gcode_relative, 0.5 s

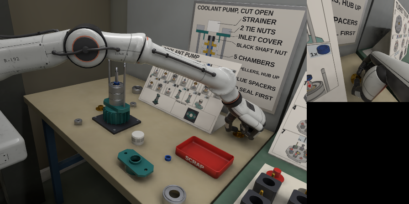R 835 -476 11, 25 18 -95, 58 -81 0, 4, tips 24 47 155, 27 82 157, 9 62 93, -14 58 83, -30 58 75. Base. Camera 46 -711 457, 68 61 -41, 69 -72 7

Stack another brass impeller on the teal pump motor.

G91 G1 X-38.1 Y12.8 Z54.7 A-0.3 B0.2 C5.6 S0.0
M100 (middle) 0.0 2.4 -2.1
M100 (ring) 0.3 1.8 -1.8
M100 (little) -0.8 1.0 -2.0
